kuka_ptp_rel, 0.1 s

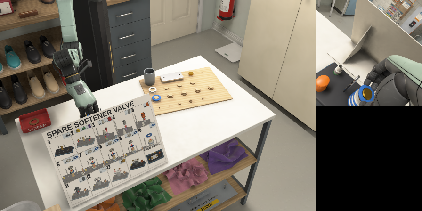R joints -22 27 96 14 -89 -20, 637 304 127, 0 0 -100, 69 73 0, 35, tips 20 30 148, 31 85 150, 8 83 149, -13 52 67. Torso joints 631. Base. Camera 1536 791 1042, -73 -16 -66, -20 98 -1

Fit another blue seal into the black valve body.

PTP_REL {A1 0.01, A2 -0.43, A3 -0.67, A4 0.01, A5 1.07, A6 -0.28}
GRIP(20.3)
